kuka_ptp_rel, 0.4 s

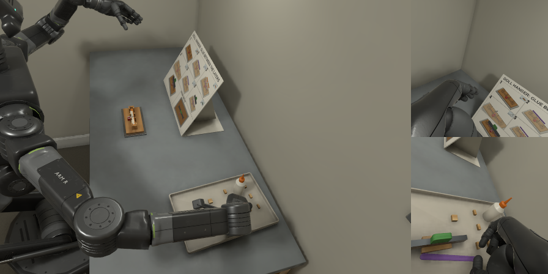R joints 87 77 -84 58 125 -66 -68, 500 -577 37, 0 1 -100, 78 63 0, 6, tips 17 32 106, 18 62 108, 6 44 74, -10 40 66, -22 39 60. L joints 80 55 -31 120 59 -90 106, 542 227 330, 46 -64 -61, -78 -63 7, 96, tips 15 12 123, 21 -106 124, 4 -106 125, -13 -107 122, -28 -104 102. Torso joints 179. Base. Camera 151 -847 818, 44 55 -71, 84 -54 9

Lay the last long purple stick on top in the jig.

R: PTP_REL {A1 -0.95, A2 -7.42, A3 2.08, A4 -13.79, A5 1.66, A6 -12.78, A7 -18.17}
R: GRIP(6.2)
